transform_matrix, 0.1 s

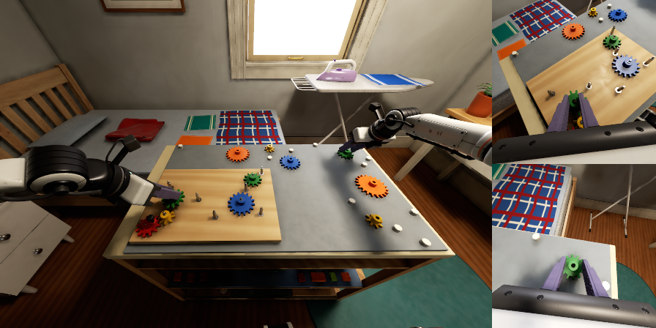R 677 -516 41, 53 -5 -85, -9 -100 0, 40. L 472 182 91, 44 -30 -85, -56 -83 0, 24. Base. Camera 152 -9 490, 73 -8 -68, -10 -99 0
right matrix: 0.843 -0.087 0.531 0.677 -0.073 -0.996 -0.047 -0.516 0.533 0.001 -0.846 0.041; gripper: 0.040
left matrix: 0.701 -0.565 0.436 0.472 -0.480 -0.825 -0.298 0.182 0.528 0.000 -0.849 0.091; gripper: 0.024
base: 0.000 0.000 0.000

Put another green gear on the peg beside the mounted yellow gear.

right matrix: 0.843 -0.086 0.531 0.677 -0.072 -0.996 -0.047 -0.515 0.533 0.001 -0.846 0.039
left matrix: 0.701 -0.565 0.436 0.472 -0.480 -0.825 -0.299 0.182 0.528 0.000 -0.849 0.083; gripper: 0.000
